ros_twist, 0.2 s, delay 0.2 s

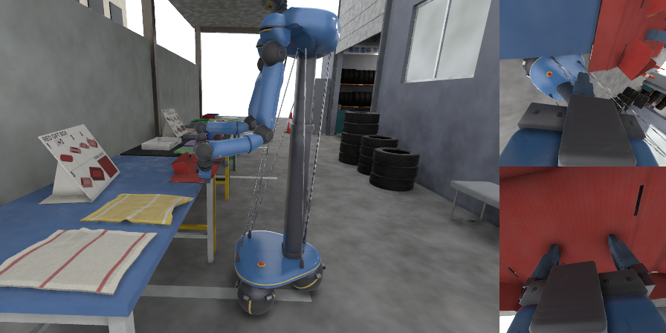R 460 -75 815, 1 0 -100, 2 -100 0, 94. L 373 280 829, 3 -65 -76, -6 -76 64, 0. Base. Camera 195 1505 1232, -2 -97 -26, -100 1 3

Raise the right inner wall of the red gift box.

right_twist: {linear: {x: 0.000, y: 0.000, z: 0.000}, angular: {x: 0.00, y: 0.00, z: 0.00}}
right_gripper: {position: 0.094}
left_twist: {linear: {x: -0.006, y: -0.060, z: -0.067}, angular: {x: 0.00, y: 0.00, z: 0.00}}
left_gripper: {position: 0.000}
cmd_vel: {linear: {x: 0.000, y: 0.000}, angular: {z: 0.00}}
